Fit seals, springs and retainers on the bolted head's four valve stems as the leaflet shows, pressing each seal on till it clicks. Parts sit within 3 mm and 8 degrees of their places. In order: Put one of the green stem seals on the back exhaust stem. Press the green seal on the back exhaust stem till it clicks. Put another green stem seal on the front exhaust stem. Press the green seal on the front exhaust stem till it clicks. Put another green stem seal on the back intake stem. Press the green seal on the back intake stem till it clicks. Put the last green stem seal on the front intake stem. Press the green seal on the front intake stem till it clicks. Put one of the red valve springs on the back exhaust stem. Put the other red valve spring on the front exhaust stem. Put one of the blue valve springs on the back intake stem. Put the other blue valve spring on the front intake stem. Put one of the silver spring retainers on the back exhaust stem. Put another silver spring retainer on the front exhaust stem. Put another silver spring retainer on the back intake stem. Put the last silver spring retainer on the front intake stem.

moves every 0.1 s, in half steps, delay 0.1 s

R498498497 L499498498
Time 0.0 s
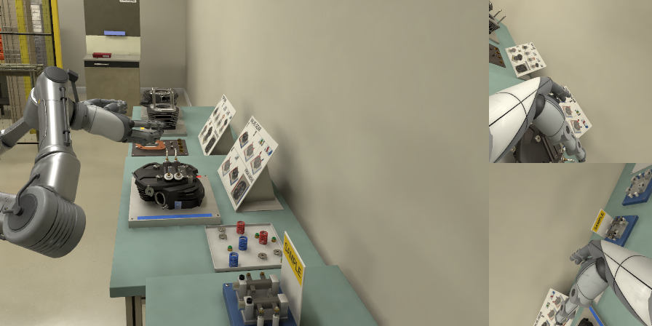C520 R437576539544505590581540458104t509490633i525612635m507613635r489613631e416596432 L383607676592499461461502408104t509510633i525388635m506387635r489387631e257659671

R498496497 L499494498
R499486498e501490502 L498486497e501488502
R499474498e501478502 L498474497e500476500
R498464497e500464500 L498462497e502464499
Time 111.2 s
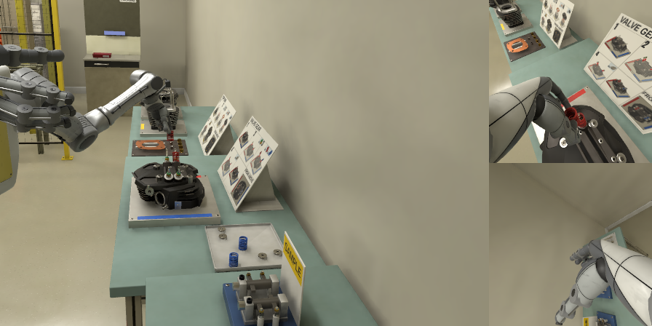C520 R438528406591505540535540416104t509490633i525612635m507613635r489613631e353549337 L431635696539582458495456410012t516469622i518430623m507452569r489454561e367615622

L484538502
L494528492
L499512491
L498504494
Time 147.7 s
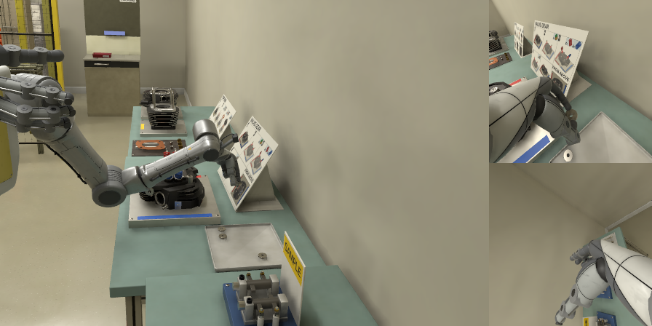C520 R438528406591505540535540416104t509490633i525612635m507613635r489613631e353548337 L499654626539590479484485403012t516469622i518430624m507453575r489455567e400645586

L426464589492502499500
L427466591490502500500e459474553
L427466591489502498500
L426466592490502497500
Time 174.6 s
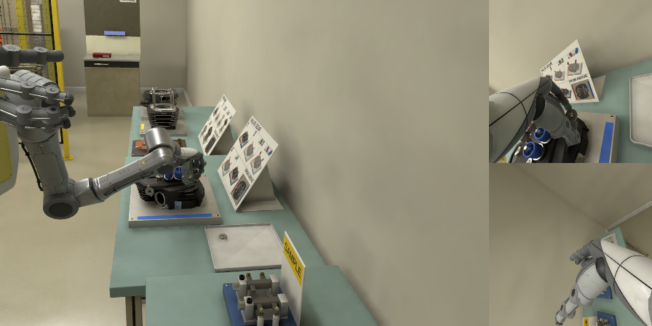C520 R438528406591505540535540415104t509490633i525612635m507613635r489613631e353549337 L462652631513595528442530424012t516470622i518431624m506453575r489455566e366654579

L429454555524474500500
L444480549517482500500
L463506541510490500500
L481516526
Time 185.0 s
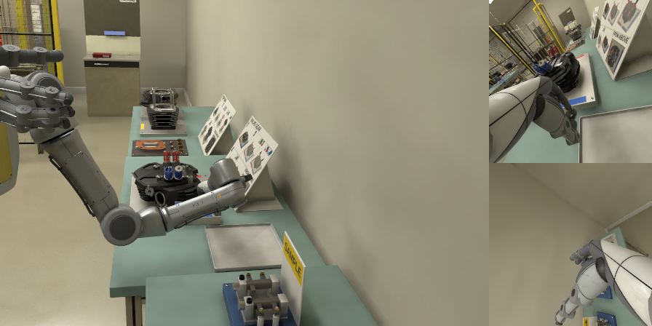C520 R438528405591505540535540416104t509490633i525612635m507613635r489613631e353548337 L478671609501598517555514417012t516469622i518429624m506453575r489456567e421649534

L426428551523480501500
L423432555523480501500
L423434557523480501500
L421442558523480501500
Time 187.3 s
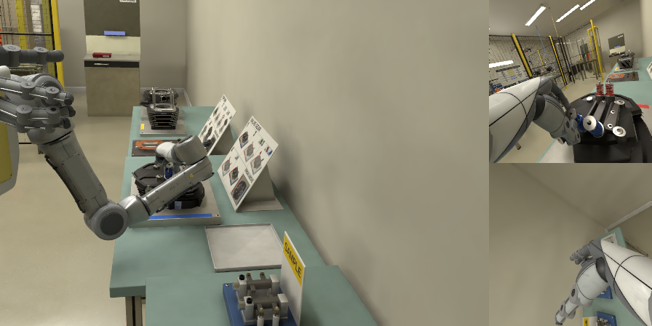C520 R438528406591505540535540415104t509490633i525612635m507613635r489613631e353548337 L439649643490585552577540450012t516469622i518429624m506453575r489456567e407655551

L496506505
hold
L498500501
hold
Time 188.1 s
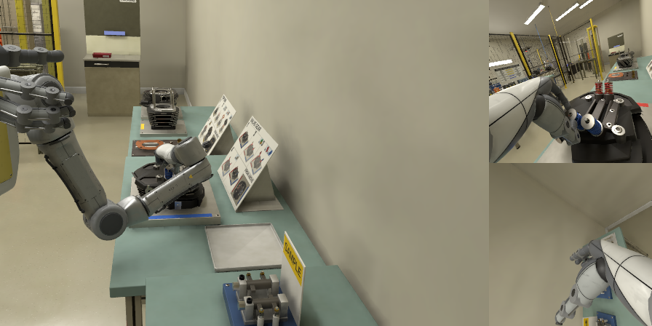C520 R438528406591505540535540415104t509490633i525612635m507613635r489613631e353548337 L439651645491585551577539450012t516469622i518429624m506453575r489456567e406655551

L496508505t499498500
L498506504497500500500t499498500
Lt499498499
L498500501t499498499
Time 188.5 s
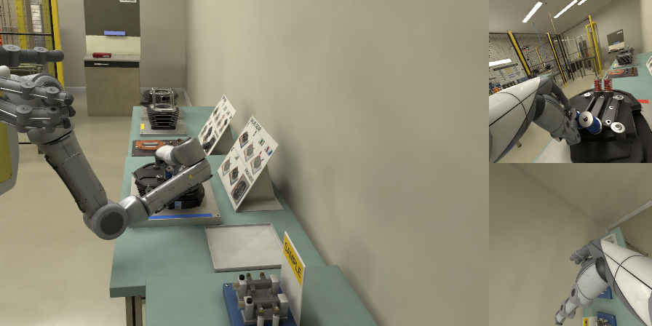C520 R438528406591505540535540415104t509490633i525612635m507613635r489613631e353548337 L438653645491587549577537449012t516469622i518429624m506453575r489456566e407655552

Lt499498499
Lt499498500
Lt499498500
Lt499499500i500502500
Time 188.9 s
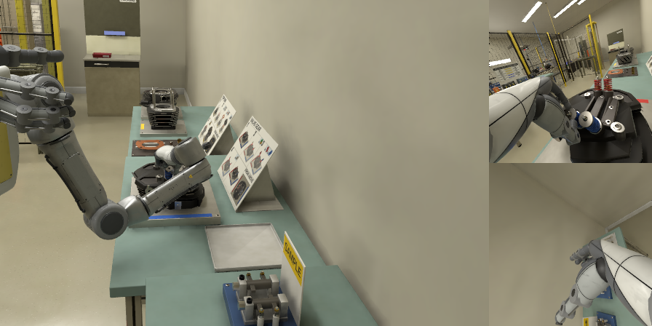C520 R438528406591505540535540415104t509490633i525612635m507613635r489613631e353548337 L438653645491587549577537449012t516469622i518429623m506453574r489456566e407655552

Li500501500
Lt500500499i500499500
Lt500501500
Lt500501500i500499500
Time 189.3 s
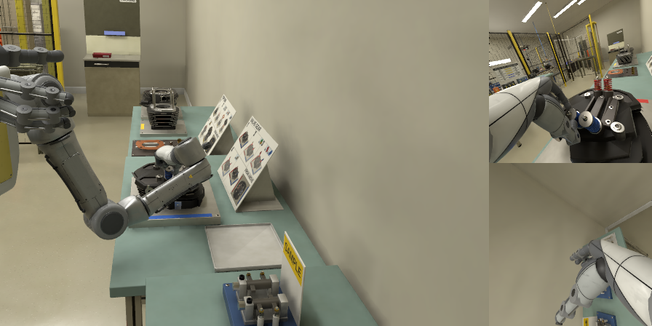C520 R438528406591505540535540415104t509490633i525612635m507613635r489613631e353548337 L439653645491587549577537449013t516469622i518428624m506453574r489456566e407655552

Lt500502500i500499500
Lt500504500i500497500
hold
Lm500500502r500501502
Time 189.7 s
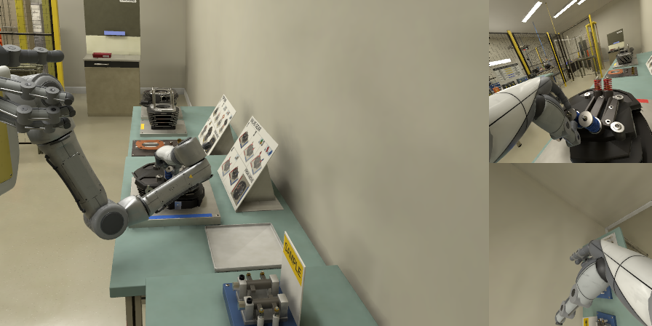C520 R438528406591505540535540415104t509490633i525612635m507613635r489613631e353548337 L439653645491587549577537449017t516472622i518426624m506453574r489456566e407655552

Li499499500m500500504r500501503
Lm500500504r500501504
Lm500500503
Lm500500502r500500502
hold
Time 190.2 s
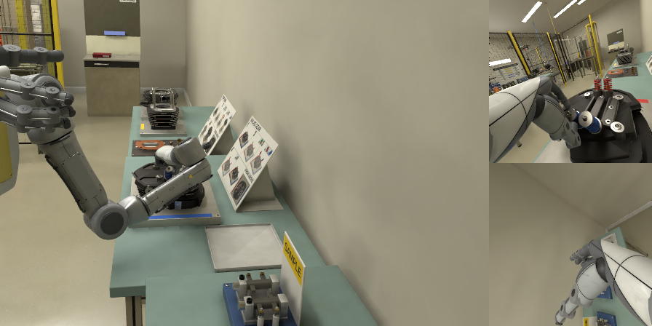C520 R438528406591505540535540415104t509490633i525612635m507613635r489613631e353548337 L439653645491587549577537449019t516473622i517425624m506453580r489457571e407655552

hold
L500486493t499504500i499497500
L500472486t499507500i499494499
L497454472t498510503i499491502
L492440461i499492503
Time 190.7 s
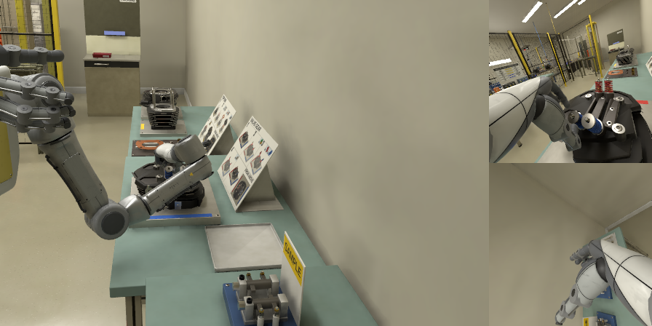C520 R438528406591505540535540415104t509490633i525612635m507613635r489613631e353548337 L439650644491587549577537449026t515478622i517420623m506453580r489457571e408655551

L481430450t499505503
L472424439e518496467
L462424433e525494453
L458428431e533488440
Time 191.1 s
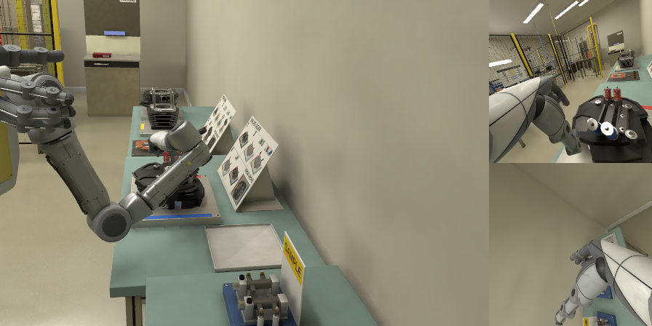C520 R438528406591505540535540415104t509490633i525612635m507613635r489613631e353548337 L435635632492587549577537448035t514484626i516414627m506453580r489457571e410654547

L455434434e531486436
L458444437
L464460449
L472474464
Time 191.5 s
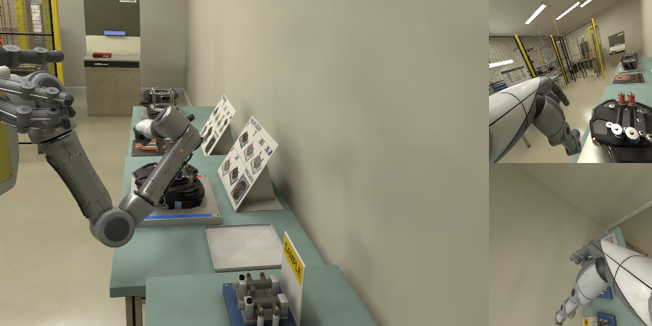C520 R438528405591505540535540415104t509490633i525612635m507613635r489613631e353548337 L427622619492587549577536448035t514485626i516414627m506453580r489457571e415652535

L481484477
L488492486
hold
hold
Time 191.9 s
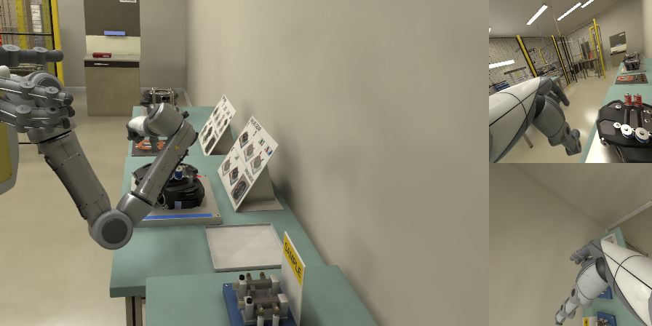C520 R438528405591505540535540415104t509490633i525612635m507613635r489613631e353548337 L423620614491587549577537449035t514485626i516414627m506453580r489457571e415652532

hold
hold
hold
hold
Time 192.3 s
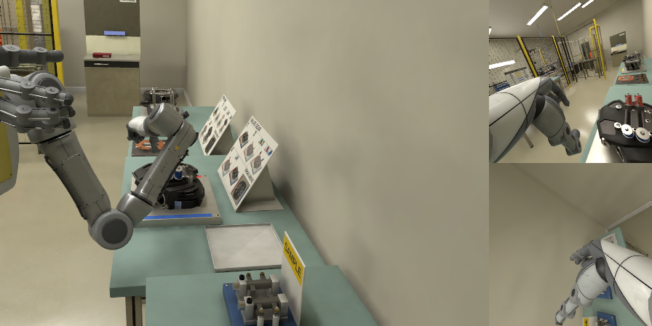C520 R438528405591505540535540416104t509490633i525612635m507613635r489613631e353548337 L423620614491587549577537449035t514485626i516414627m506453580r489457571e415652532

hold
hold
hold
hold
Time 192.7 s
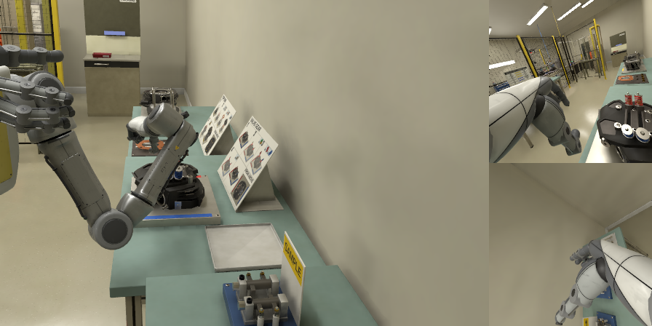C520 R438528405591505540535540416104t509490633i525612635m507613635r489613631e353548337 L423620614491587549577537449035t514485626i516414627m506453580r489457571e415652532

done
